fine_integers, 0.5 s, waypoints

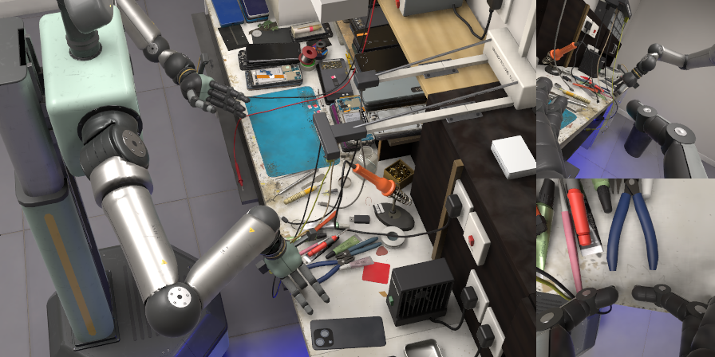R 422 -348 11, 37 3 -93, 25 -97 7, 13, tips 0 -17 130, 23 98 133, 0 14 131, -23 98 133. L 324 111 138, 28 -95 17, -91 -20 38, 67, tips 0 10 145, 23 -85 142, 0 -74 147, -23 -85 142. Camera 152 -1354 1642, 13 62 -77, 97 -23 -2
42231,-34827,1115,30377,4115,5859,1315,0,-1681,12960,2303,9849,13256,0,1404,13075,-2303,9846,13285,32351,11102,13772,13611,-6519,11996,6654,0,1015,14524,2303,-8454,14180,0,-7409,14653,-2303,-8455,14180

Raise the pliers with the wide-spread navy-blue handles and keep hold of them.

44865,-32840,1025,30414,3209,5825,2490,0,-2243,12880,2303,10182,12981,0,2040,13074,-2303,10211,12930,32324,11193,13836,13606,-6521,11999,6645,0,980,14511,2303,-8410,14152,0,-7410,14652,-2303,-8410,14152
